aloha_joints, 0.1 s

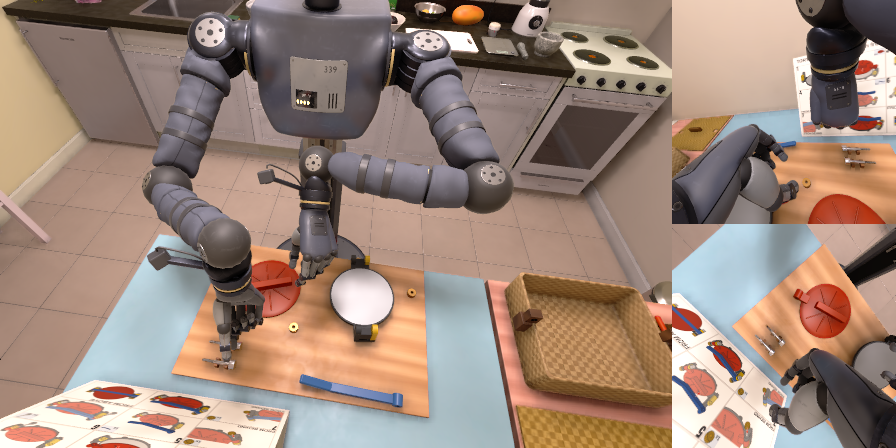R joints 53 16 -46 86 39 -105 -141, 625 -112 177, 76 5 -65, -64 -6 -76, 18, tips 15 24 124, 15 70 125, 6 44 74, -10 40 66, -21 39 60. L joints 76 21 -96 122 27 -98 130, 472 -13 193, 22 -30 -93, -91 -40 -9, 18, tips 15 -24 124, 15 -70 125, 6 -43 75, -10 -40 67, -21 -39 59. Torso joints 814. Camera 811 55 770, -64 1 -77, -5 100 5
[1.326, 0.362, -1.676, 2.133, 0.475, -1.704, 2.272, 0.19, 0.015, -0.024, 0.124, 0.015, -0.070, 0.125, 0.006, -0.043, 0.075, -0.010, -0.040, 0.067, -0.021, -0.039, 0.059, 0.919, 0.275, -0.796, 1.506, 0.676, -1.824, -2.455, 0.18, 0.015, 0.024, 0.124, 0.015, 0.070, 0.125, 0.006, 0.044, 0.074, -0.010, 0.040, 0.066, -0.021, 0.039, 0.060, 0.814]

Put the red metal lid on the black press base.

[1.281, 0.300, -1.727, 2.079, 0.457, -1.691, 2.266, 0.19, 0.015, -0.023, 0.124, 0.015, -0.070, 0.125, 0.006, -0.043, 0.075, -0.010, -0.040, 0.067, -0.022, -0.040, 0.059, 0.977, 0.372, -0.957, 1.485, 0.916, -1.905, -2.397, 0.18, 0.015, 0.024, 0.124, 0.015, 0.070, 0.125, 0.006, 0.044, 0.074, -0.010, 0.040, 0.066, -0.021, 0.039, 0.059, 0.814]
